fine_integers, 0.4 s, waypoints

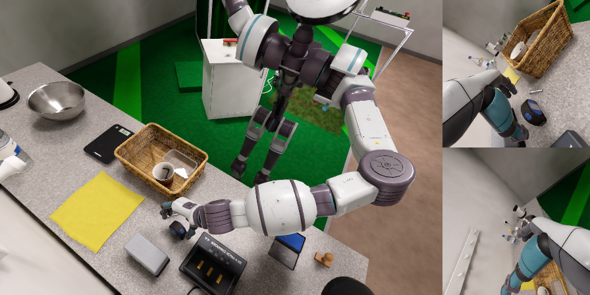R 367 -363 707, 95 4 -30, -8 -92 -38, 119, tips 21 -14 152, 30 130 154, 6 130 155. L 768 -51 104, 33 -11 -94, 17 98 -6, 90, tips 21 -3 154, 30 -113 154, 6 -113 154. Camera 959 160 916, -57 -27 -78, -54 84 10
36744,-36307,70686,-23026,4274,-16657,11900,2130,-1356,15192,2995,12956,15361,574,13024,15452,76780,-5148,10367,2188,27826,-1251,9015,2138,-271,15353,2986,-11304,15426,568,-11349,15450

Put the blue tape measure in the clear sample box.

36736,-36322,70684,-23026,4273,-16656,11900,2124,-1353,15192,2996,12954,15362,572,13023,15453,76230,-5829,3520,2433,27825,-1294,8999,2155,-293,15340,2983,-11325,15413,564,-11383,15448
